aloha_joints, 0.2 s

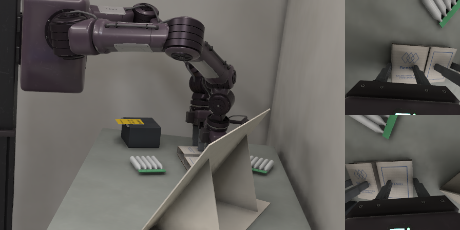R joints 100 34 -123 90 -54 13 -30, 523 -153 35, 1 18 -98, -4 -98 -18, 60. L joints 93 12 -113 76 -58 14 -26, 529 -9 39, -1 -20 -98, -6 -98 20, 61. Torso joints 725. Base. Camera -77 -1720 617, 27 93 -26, 96 -26 10
[1.632, 0.204, -1.976, 1.320, -1.016, 0.244, -0.458, 0.55, 1.750, 0.597, -2.145, 1.570, -0.937, 0.235, -0.529, 0.54, 0.725, 0.000, 0.000, 0.000]

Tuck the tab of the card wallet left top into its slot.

[1.630, 0.200, -1.974, 1.314, -1.012, 0.248, -0.459, 0.54, 1.730, 0.567, -2.159, 1.552, -0.941, 0.221, -0.523, 0.55, 0.724, 0.000, 0.000, 0.000]
